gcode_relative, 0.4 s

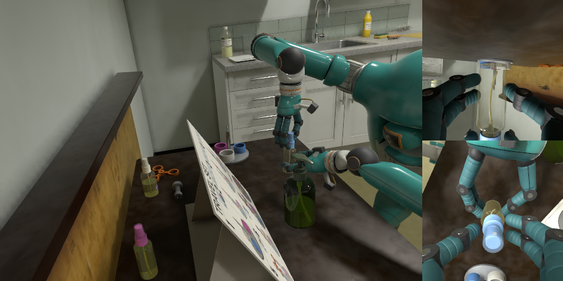R 400 -206 143, 0 -3 -100, 97 24 0, 31, tips 0 -25 145, 12 24 146, -12 24 147. L 400 -199 73, 5 -94 -35, 100 5 1, 28, tips 0 23 144, 12 -22 146, -12 -22 146. Base. Camera 1008 403 527, -45 -80 -39, -84 53 -11

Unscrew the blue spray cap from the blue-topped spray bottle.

T1 G91 G1 X0.6 Y0.2 Z0.1 A0.3 B-0.9 C-43.8 S31.8
T2 G91 G1 X0.0 Y0.0 Z0.0 A0.0 B0.0 C0.0 S13.1
